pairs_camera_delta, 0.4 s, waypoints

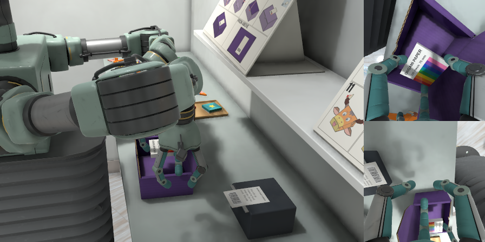R -6 129 883, -1 89 45, -89 -21 41, 44, tips 0 -30 147, 26 15 147, -26 15 147. L -46 66 1064, 3 89 45, 34 -43 83, 84, tips 0 53 146, 41 -23 146, -43 -24 146. Base. Camera 1386, 1 -90 -44

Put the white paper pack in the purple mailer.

R: position x=+0 y=+0 z=+0 grip=+1 thumb thumb_x=+0 thumb_y=+0 thumb_z=+0 index index_x=+0 index_y=+1 index_z=+0 middle middle_x=+0 middle_y=+0 middle_z=+0 | L: position x=+4 y=+45 z=+23 grip=-15 thumb thumb_x=+0 thumb_y=-11 thumb_z=-1 index index_x=-8 index_y=+7 index_z=-1 middle middle_x=+9 middle_y=+10 middle_z=-1 | base forward=+0 left=+0 turn_left=+0.0
